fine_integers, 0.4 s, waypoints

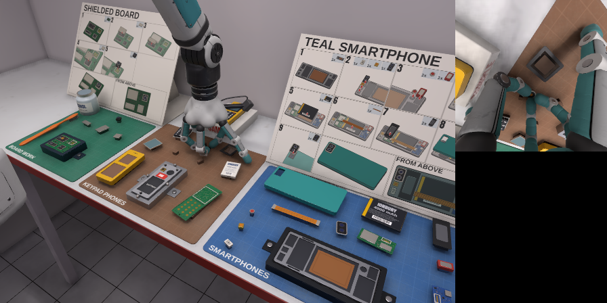R 594 -169 2, 0 0 -100, -83 56 0, 11, tips 0 -13 133, 107 -35 134, 8 11 133, -8 11 133, -108 -35 133. Camera -36 -399 472, 78 22 -58, 26 -96 -1
59377,-16934,242,14719,-27725,42,1144,0,-1322,13286,10696,-3489,13404,820,1140,13262,-812,1128,13278,-10843,-3526,13328

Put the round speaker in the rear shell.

59100,-16834,1323,14287,-27935,29,810,0,-1207,13192,10318,-3340,13663,692,959,13229,-711,1011,13188,-10712,-3496,13457
